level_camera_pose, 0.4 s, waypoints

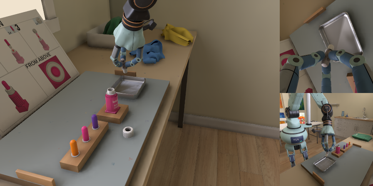R -57 281 697, -23 89 40, 19 44 -88, 11, tips 0 -12 147, 12 7 146, -13 7 146. Base. Camera 417, -1 50 87, 100 2 0
R486570424477589540519544412011t500500500i500500500m500500500 B500500500

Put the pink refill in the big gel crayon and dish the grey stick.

R487580431482586547517550415000t500504498i495497497m505497497
